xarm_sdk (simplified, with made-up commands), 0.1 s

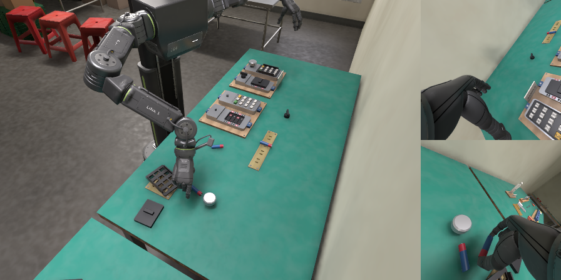R 598 -391 54, 0 0 -100, 68 -73 0, 28, tips 13 12 105, 13 68 105, 5 38 53, -9 35 48, -18 34 43. L 328 465 265, 0 0 -100, -100 0 0, 81, tips 13 10 103, 18 -89 104, 3 -90 105, -11 -90 102, -24 -88 86. Base. Camera 985 -664 763, -51 48 -72, 69 73 0
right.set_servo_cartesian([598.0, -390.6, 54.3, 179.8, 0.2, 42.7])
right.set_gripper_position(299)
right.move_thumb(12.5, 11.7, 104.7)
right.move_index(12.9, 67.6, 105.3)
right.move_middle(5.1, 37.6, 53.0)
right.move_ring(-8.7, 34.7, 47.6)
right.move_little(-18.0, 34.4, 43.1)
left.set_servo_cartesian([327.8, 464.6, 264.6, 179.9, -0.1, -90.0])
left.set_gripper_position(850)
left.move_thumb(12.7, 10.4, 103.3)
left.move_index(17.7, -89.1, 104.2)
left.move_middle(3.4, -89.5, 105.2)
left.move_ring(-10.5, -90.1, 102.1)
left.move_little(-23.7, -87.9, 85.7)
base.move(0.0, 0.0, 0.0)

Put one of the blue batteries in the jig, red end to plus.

right.set_servo_cartesian([587.3, -359.0, 56.7, 180.0, 0.2, 55.7])
right.set_gripper_position(138)
right.move_thumb(13.2, 22.1, 103.6)
right.move_index(13.7, 57.6, 104.3)
right.move_middle(5.1, 37.2, 53.1)
right.move_ring(-8.8, 34.8, 47.4)
right.move_little(-17.9, 34.9, 43.0)
left.set_servo_cartesian([327.8, 464.5, 264.4, 179.9, -0.1, -90.0])
base.move(0.2, -0.1, 0.0)
